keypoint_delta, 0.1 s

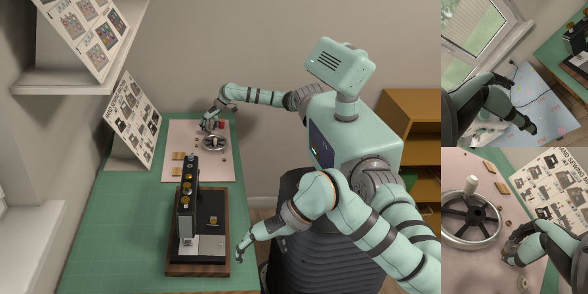R -23 928 1408, 0 100 0, -94 0 -34, 28, tips 13 20 104, 20 59 105, 5 60 105. L 107 623 475, 0 100 0, 98 0 18, 81, tips 13 10 103, 18 -89 104, 3 -90 105. Base. Camera 966, 2 59 81, 100 -3 0

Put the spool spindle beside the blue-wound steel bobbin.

R497476479487501495515501505t500503499i500499500m500498499 L500500500 B500500500
